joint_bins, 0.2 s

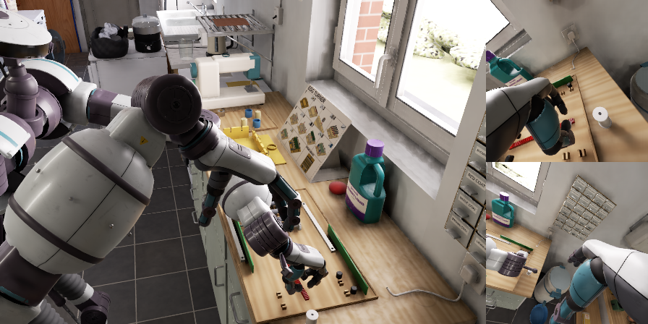R joints 98 72 -46 112 78 -94 34, 620 -424 481, 0 0 -100, 100 0 0, 119, tips 21 -14 152, 30 130 154, 6 130 155. L joints 95 -3 -95 68 44 -86 99, 793 -222 63, 0 -1 -100, -92 -40 0, 5, tips 24 -39 132, 27 -75 134, 9 -54 92. Torso joints 521. Base. Camera 587 -962 922, 4 85 -52, 100 -4 1

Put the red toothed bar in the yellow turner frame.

128 128 128 129 128 127 128 255 128 128 128 128 128 128 128 128 128 126 127 129 127 125 127 129 14 128 129 129 128 126 129 128 128 129 128 128 128 128
